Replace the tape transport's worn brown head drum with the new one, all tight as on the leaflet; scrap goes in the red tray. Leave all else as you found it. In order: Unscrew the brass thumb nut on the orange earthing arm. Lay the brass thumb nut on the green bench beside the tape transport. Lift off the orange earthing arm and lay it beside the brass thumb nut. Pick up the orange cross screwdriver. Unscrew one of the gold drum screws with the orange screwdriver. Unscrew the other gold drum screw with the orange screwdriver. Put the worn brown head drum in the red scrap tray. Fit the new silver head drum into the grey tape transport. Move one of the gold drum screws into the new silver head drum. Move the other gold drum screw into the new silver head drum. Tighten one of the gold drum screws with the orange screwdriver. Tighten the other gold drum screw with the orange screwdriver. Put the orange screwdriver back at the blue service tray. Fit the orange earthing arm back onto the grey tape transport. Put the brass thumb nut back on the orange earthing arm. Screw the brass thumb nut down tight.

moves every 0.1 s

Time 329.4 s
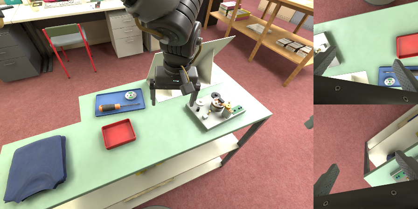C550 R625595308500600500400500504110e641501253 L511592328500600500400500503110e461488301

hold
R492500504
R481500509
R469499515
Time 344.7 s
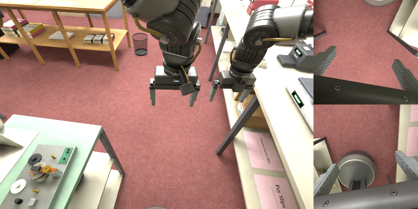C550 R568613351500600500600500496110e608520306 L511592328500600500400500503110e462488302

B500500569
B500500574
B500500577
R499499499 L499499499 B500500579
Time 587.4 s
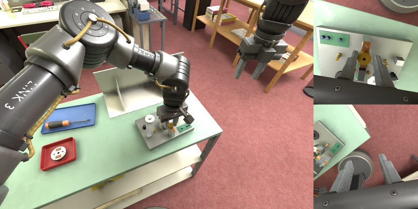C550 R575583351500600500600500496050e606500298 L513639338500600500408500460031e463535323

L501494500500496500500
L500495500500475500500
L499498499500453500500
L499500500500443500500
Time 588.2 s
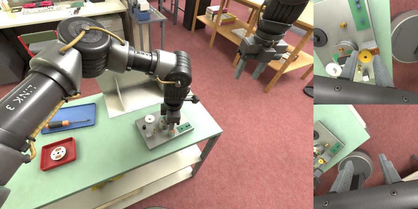C550 R575583351500600500600500496050e606500298 L513637337500600500510500401031e458543326

L500500500500441500500e500503500
L500500499500441500500e500501500
L500500499500442500500e500504500
L500500500500442500500e500501500
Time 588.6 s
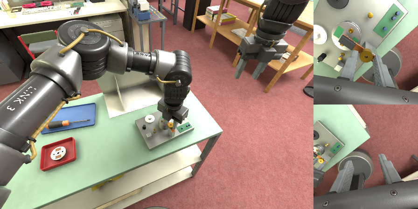C550 R575583351500600500600500496050e606500298 L513637337500600500584500447031e458544326

L500500500500442500500e502496499
L500499500500441500500
L500500499500441500500e501500500
L499500500500441500500e502500499
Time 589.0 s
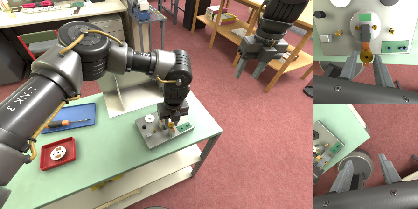C550 R575583351500600500600500496050e606500298 L513637337500600500595500533031e458545326

L500500501500442500500e500499500
L500501500500442500500e500498500
L500499500500441500500e500500500
L500500499499441500500e500501500
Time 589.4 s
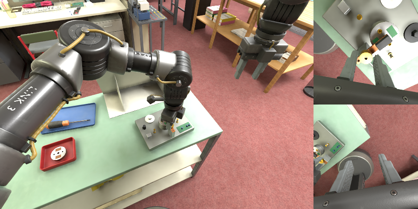C550 R575583351500600500600500496050e606500298 L513637337500600500534500594031e458545326

L500500500500440500500e500500500
L500499500500442500500e500500500
L500500500500446500500e500497500
L499504500500467500500
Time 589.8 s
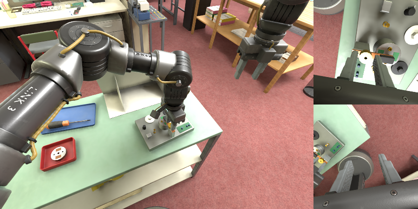C550 R575583351500600500600500496050e606500298 L513637338500600500450500586031e458544326

L500505499500488500469
L500503500
L500501500
hold
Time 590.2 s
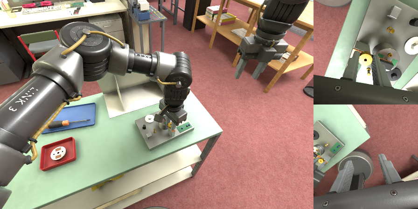C550 R575583351500600500600500496050e606500298 L513638337500600500441500581024e458545326

L500501500500504500500
L500501500500525500500e502490499
L500501500500548500500
L500501500500557500500
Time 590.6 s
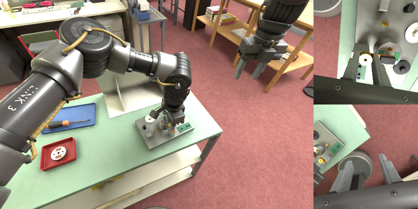C550 R575583351500600500600500496050e606500298 L513639338500600500474500597024e460542325

L500501500500558500500
L500501499500558500500e509483495
L500501499500559500500e505489497
L500501498500559500500e502498499
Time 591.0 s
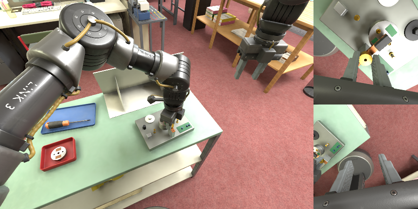C550 R575583351500600500600500496050e606500298 L513639338500600500559500580024e462536324

L500501498500559500500e500501500
L499501498500559500500e501502500
L499501498500559500500e499503501
L499501497500558500500e498502501
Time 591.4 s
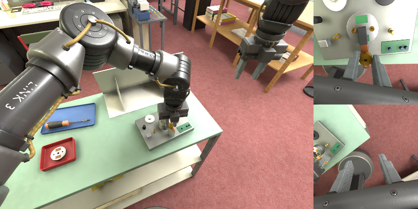C550 R575583351500600500600500496050e606500298 L513639338500600500600500504024e462536324

L498501497500558500500e500500500
L498501497500558500500e500500500
L497501498499559501500e498502501
L497501498499559501500e500500500
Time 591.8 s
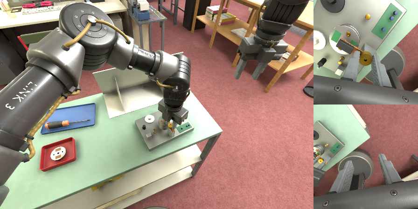C550 R575583351500600500600500496050e606500298 L513639338501600501565500424024e462536324

L496501498500559501500e500500500
R498500500 L496501498500559501500e498502501
R498499500 L496501499500558501500e500500500
L496501499499558501500e500500500
